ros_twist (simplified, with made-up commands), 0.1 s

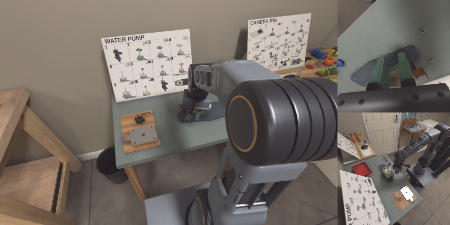R 401 -53 102, 2 1 -100, 40 92 1, 20. Base. Head -14 49. Camera 15 147 590, 64 -16 -75, -25 -97 0

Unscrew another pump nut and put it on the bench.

twist: {linear: {x: 0.031, y: -0.201, z: 0.079}, angular: {x: 0.03, y: 0.00, z: 0.91}}
gripper: {position: 0.020}
cmd_vel: {linear: {x: 0.000, y: 0.000}, angular: {z: 0.00}}
head: {pan: 0.00, tilt: 0.00}
